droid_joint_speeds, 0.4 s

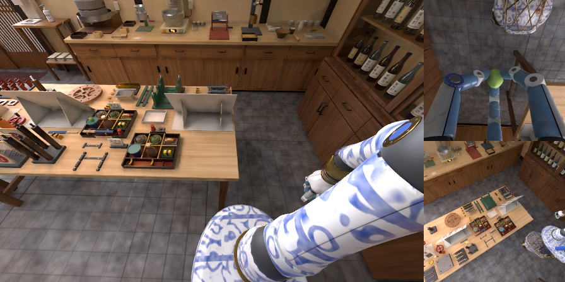R joints 78 10 29 136 -9 35 -103, 251 -234 198, 0 0 -100, 49 87 -1, 20, tips 0 -17 147, 16 9 146, -16 9 146. Torso joints 586. Base. Camera 16 149 826, 63 -2 -77, -3 -100 0

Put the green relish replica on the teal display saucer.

[0.00, 0.00, 0.00, 0.00, 0.00, 0.00, 0.01, 0.97, 0.000, 0.000, 0.000, 0.000, 0.000, 0.000, 0.000, 0.000, 0.000, 0.000, 0.006, 0.025, 0.000]
